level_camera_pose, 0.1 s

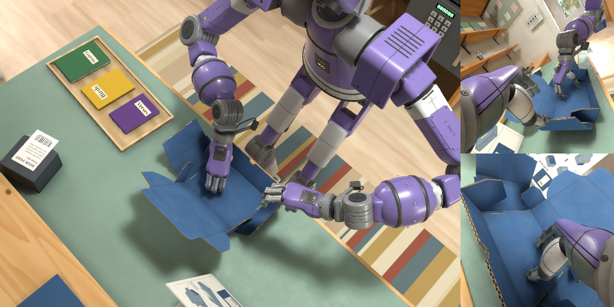R 78 1415 723, 0 100 0, -19 0 -98, 52, tips 15 13 124, 21 80 125, 4 81 125, -13 81 122. L 220 1258 581, -41 90 15, 84 43 -32, 51, tips 15 -14 124, 21 -80 125, 4 -80 125, -13 -80 122. Base. Camera 2167, 6 87 50, 100 -7 0
R520854431500600500481500402052t500500500i500500500m500500500r500500500 L555814395459590515584543468051t500500500i500500500m500500500r500500500 B500500500

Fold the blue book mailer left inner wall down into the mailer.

R519856431500600500481500402050t502503501i501501500m500500501 L555815395459590516584544468052
